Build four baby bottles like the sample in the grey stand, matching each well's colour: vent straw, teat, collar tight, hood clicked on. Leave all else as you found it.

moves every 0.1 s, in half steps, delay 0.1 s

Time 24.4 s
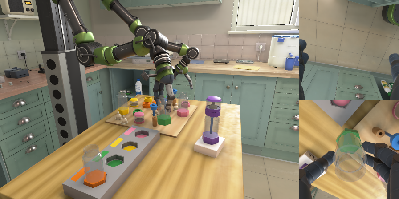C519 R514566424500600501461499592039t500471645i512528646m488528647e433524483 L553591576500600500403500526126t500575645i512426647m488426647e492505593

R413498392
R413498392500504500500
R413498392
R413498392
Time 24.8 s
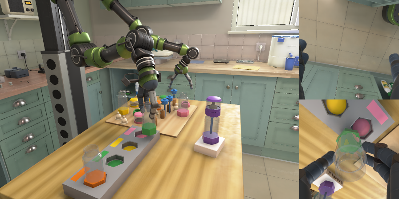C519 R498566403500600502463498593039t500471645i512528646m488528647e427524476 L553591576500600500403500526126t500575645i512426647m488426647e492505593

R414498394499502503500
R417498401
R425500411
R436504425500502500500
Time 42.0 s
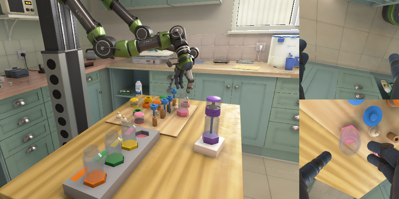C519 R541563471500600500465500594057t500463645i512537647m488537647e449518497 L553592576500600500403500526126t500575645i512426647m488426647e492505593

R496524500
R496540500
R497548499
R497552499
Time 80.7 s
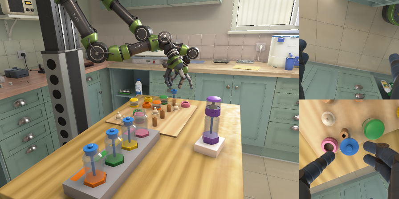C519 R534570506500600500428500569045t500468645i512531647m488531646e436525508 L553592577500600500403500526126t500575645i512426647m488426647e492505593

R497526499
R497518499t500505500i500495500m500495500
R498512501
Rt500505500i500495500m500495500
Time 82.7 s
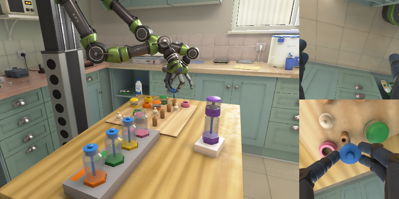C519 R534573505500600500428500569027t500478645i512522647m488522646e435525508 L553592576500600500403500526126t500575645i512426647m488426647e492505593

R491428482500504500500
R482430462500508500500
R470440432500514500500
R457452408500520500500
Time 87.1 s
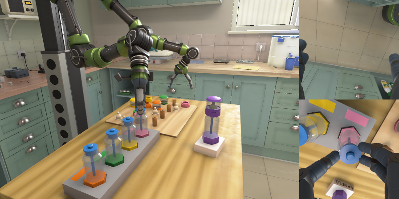C519 R494565414498600503495497600028t500477645i512523647m488523646e427526482 L553591576500600500403500526126t500575645i512426647m488426647e492505593

R498494501t500497500i500503500m500503500
R496484502t500496500i500504500m500504500
R498472505t500494500i500506500m500506500
R506464517499494498500m500504500
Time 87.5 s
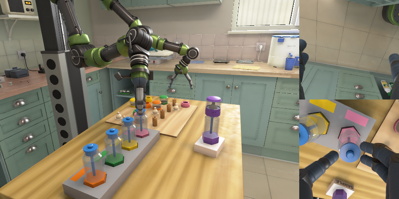C519 R494564414498600503495497600035t500474645i512526647m488526646e427526482 L553591576500600500403500526126t500575645i512426647m488426647e492505593

R518464536500488500500
R532476562500478500500m500501500
R544492585500470500500
R554510605499462498500
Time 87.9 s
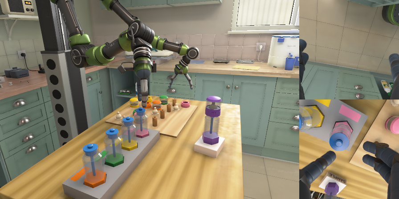C519 R499559423498600503484497599042t500470645i512530647m488529646e427526485 L553591576500600500403500526126t500575645i512426647m488426647e492505593

R561522615499458498500t500503501i500495500m500497501
R564532620499454498500t500502500i500497499m500499500
R565538622499454498500t500505499i500495499m500496499
R564540620499454498500t500501500i500499500m500499500
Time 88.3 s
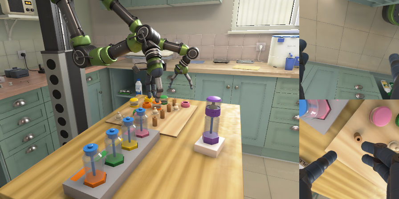C519 R508563440498600501463498593038t500472645i512527646m488528647e426528490 L553591576500600500403500526126t500575645i512426647m488426647e492505593

R564542620499456498500t500503500i500497500m500497500
R564542620501456497500t500500501i500499501m500499501
R564542620501456497500t500503500i500498500m500498500
R564542620501456497500t500499500i500501500m500500501
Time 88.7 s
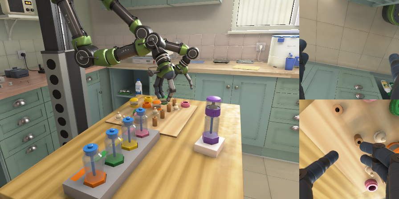C519 R520570460499600500440499580034t500474645i512525647m488525647e427528496 L553591576500600500403500526126t500575645i512426647m488426647e492505593

R562542616501458497500t500499500m500501500
R556542608501462497500i500501500m500501500
R549538594501468497500
R538532573501474497500
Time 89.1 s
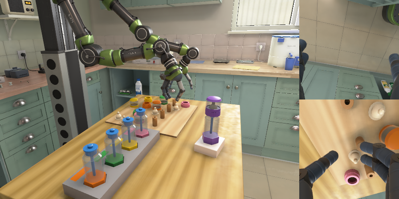C519 R530578480499600500422499563035t500474645i512526647m488526647e430527500 L553591576500600500403500526126t500575645i512426647m488426647e492505593

R525526552501482497500m500499500
R514518531
hold
R500502504500498500500
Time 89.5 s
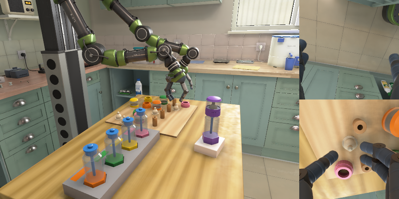C519 R535582488500600500416500555034t500474645i512526647m488525647e433526502 L553592576500600500403500526126t500575645i512426647m488426647e492505593

hold
hold
hold
R497506499
R497516499
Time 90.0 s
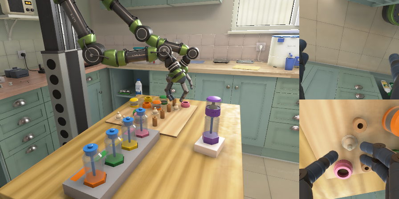C519 R535583489500600500416500554034t500474645i512526647m488525647e434526502 L553592576500600500403500526126t500575645i512426647m488426647e492505593

R497528499
R500536500
R498540501
R498536501
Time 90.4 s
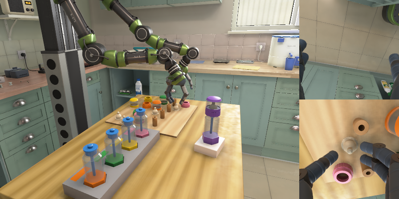C519 R535587489500600500416500554034t500474645i512526647m488525647e434526502 L553591576500600500403500526126t500575645i512426647m488426647e492505593

R497530499
R497522499t500504500i500496500m500496500
R497514499t500505500i500495500m500495500
R498508501i500495500m500495500
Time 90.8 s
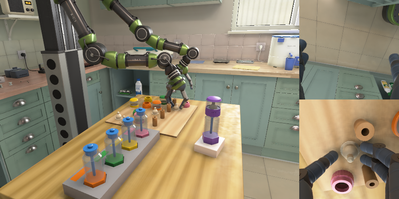C519 R535592488500600500416500554033t500474645i512525647m488524647e434526502 L553591576500600500403500526126t500575645i512426647m488426647e492505593

Rt500505500i500495500m500495500
R498500501t500505500i500495500m500495500
Rt500505500i500495500m500495500
Rt500499500i500495500m500499500
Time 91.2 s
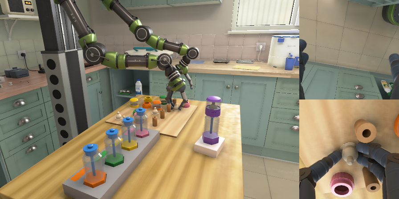C519 R535594489500600500416500554020t500481645i512518647m488518647e435526502 L553592576500600500403500526126t500575645i512426647m488426647e492505593

Rt500502499i500498499m500497499
Rt500506498i500496498m500495498
R497494499t500506498i500497498m500496498
R497482499t500506498i500496498m500495498
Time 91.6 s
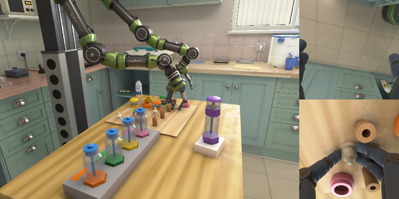C519 R535594489500600500416500554020t500481645i512518647m488517647e435526502 L553592576500600500403500526126t500575645i512426647m488426647e492505593

R497462499t500506498
R496442497
R493422490500502500500
R487410480500506500500t500506498m500494498
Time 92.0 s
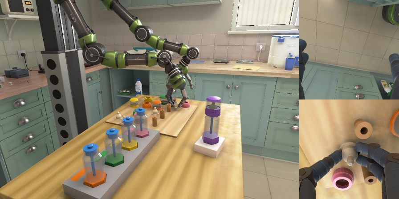C519 R535589488500600500416500554019t500482645i512518647m488518647e434526502 L553592576500600500403500526126t500575645i512426647m488426647e492505593

R479402464500508500500i500495498
R469402444501512502500t500507498i500494498m500493498
R459412425501518502500t500508498i500493498
R450426407501522502500
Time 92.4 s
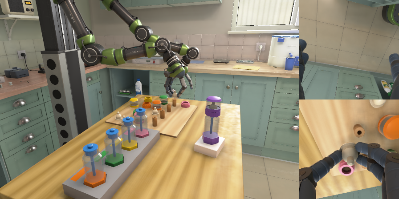C519 R532571481500600500419500559019t500482645i512518647m488518647e431527500 L553592577500600500403500526126t500575645i512426647m488426647e492505593

R444444396501524502500
R439458387501526502500m500492497
R437470382500528500500
R434478381500530500500
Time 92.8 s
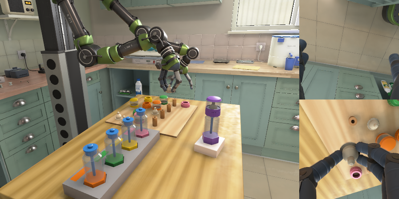C519 R524562466500600501427499568019t500483645i512519647m488518647e429527497 L553591576500600500403500526126t500575645i512426647m488426647e492505593

R433484379501530502500
R433488379501532502500
R435488378499532503500
R435488378498530501500
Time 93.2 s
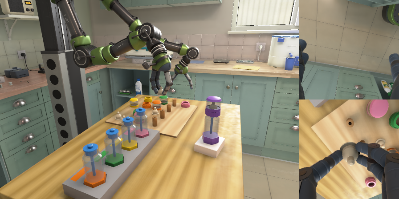C519 R513559445500600502440498580019t500482645i512519647m488518647e426528492 L553591576500600500403500526126t500575645i512426647m488426647e492505593

R435488378498530501500
R433488379500530500500
R434488381501530502500
R434486381501528502500
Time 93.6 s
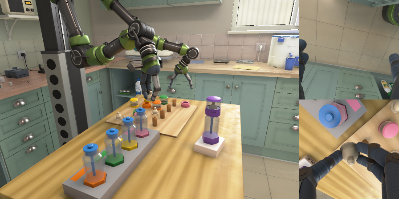C519 R502558424499600502456498590019t500482645i512519647m488518647e426527485 L553591576500600500403500526126t500575645i512426647m488426647e492505593

R436486380500528500500
R435486378500528500500
R433488379500526500500
R433488379498526501500
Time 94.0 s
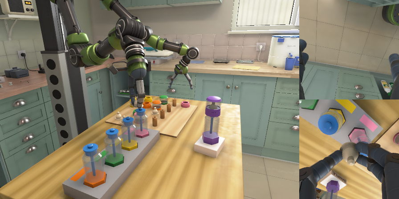C519 R490556401500600504474496596019t500482645i512519647m488518647e427523474 L553591576500600500403500526126t500575645i512426647m488426647e492505593

R434488381498524501500
R434488381500524500500
R434490381500524500500
R434492381500522500500
